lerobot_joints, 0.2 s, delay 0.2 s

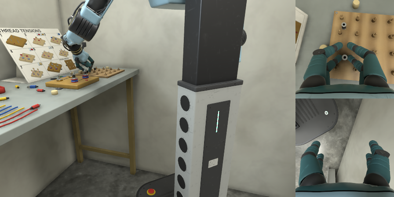R joints -11 5 -10 25 -51 -1 88, 134 -260 528, 22 -1 -98, 88 -42 20, 112, tips 19 -66 131, 19 66 131, -19 66 131, -19 -66 131. L joints 18 32 -10 68 65 -56 37, 577 323 878, 50 -40 -77, -63 -78 0, 9, tips 19 13 131, 19 -12 131, -19 -14 131, -19 14 131. Torso joints 830. Base. Camera -653 503 1076, 86 -40 -31, -42 -91 -1
{"right_j1.pos": -11.4, "right_j2.pos": 4.6, "right_j3.pos": -10.4, "right_j4.pos": 25.0, "right_j5.pos": -51.4, "right_j6.pos": -0.9, "right_j7.pos": 87.7, "right_grip.pos": 100, "right_thumb_x.pos": 18.6, "right_thumb_y.pos": -65.9, "right_thumb_z.pos": 131.1, "right_index_x.pos": 18.6, "right_index_y.pos": 65.7, "right_index_z.pos": 131.2, "right_middle_x.pos": -18.6, "right_middle_y.pos": 65.7, "right_middle_z.pos": 131.2, "right_ring_x.pos": -18.6, "right_ring_y.pos": -65.8, "right_ring_z.pos": 131.2, "left_j1.pos": 17.7, "left_j2.pos": 32.4, "left_j3.pos": -10.4, "left_j4.pos": 68.3, "left_j5.pos": 65.2, "left_j6.pos": -56.5, "left_j7.pos": 36.5, "left_grip.pos": 8, "left_thumb_x.pos": 18.6, "left_thumb_y.pos": 12.6, "left_thumb_z.pos": 131.2, "left_index_x.pos": 18.6, "left_index_y.pos": -12.3, "left_index_z.pos": 131.2, "left_middle_x.pos": -18.6, "left_middle_y.pos": -14.0, "left_middle_z.pos": 131.2, "left_ring_x.pos": -18.6, "left_ring_y.pos": 14.1, "left_ring_z.pos": 131.3, "t1.pos": 829.7, "forward.pos": 0.0, "left.pos": 0.0, "turn_left.pos": 0.0}

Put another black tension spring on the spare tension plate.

{"right_j1.pos": -11.5, "right_j2.pos": 4.6, "right_j3.pos": -10.2, "right_j4.pos": 25.1, "right_j5.pos": -51.5, "right_j6.pos": -0.9, "right_j7.pos": 87.7, "right_grip.pos": 100, "right_thumb_x.pos": 18.6, "right_thumb_y.pos": -65.8, "right_thumb_z.pos": 131.2, "right_index_x.pos": 18.6, "right_index_y.pos": 65.7, "right_index_z.pos": 131.2, "right_middle_x.pos": -18.6, "right_middle_y.pos": 65.7, "right_middle_z.pos": 131.2, "right_ring_x.pos": -18.6, "right_ring_y.pos": -65.7, "right_ring_z.pos": 131.2, "left_j1.pos": 14.4, "left_j2.pos": 36.4, "left_j3.pos": -8.0, "left_j4.pos": 78.3, "left_j5.pos": 64.6, "left_j6.pos": -60.2, "left_j7.pos": 43.8, "left_grip.pos": 8, "left_thumb_x.pos": 18.6, "left_thumb_y.pos": 12.8, "left_thumb_z.pos": 131.3, "left_index_x.pos": 18.6, "left_index_y.pos": -12.2, "left_index_z.pos": 131.2, "left_middle_x.pos": -18.6, "left_middle_y.pos": -11.1, "left_middle_z.pos": 131.2, "left_ring_x.pos": -18.6, "left_ring_y.pos": 11.1, "left_ring_z.pos": 131.3, "t1.pos": 829.7, "forward.pos": 0.1, "left.pos": 0.0, "turn_left.pos": 0.0}
